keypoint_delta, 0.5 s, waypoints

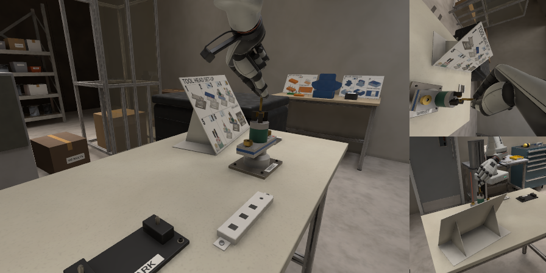R 160 62 633, 59 77 25, -28 -10 95, 0, tips 21 54 177, 23 77 179, 9 64 89, -14 61 80, -31 59 72. Base. Camera 296, 0 30 95, 100 0 0

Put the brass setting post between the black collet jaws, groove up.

R499514500501499500501499500t502510497i501491497m500500500r499500500l501499501 B500500500
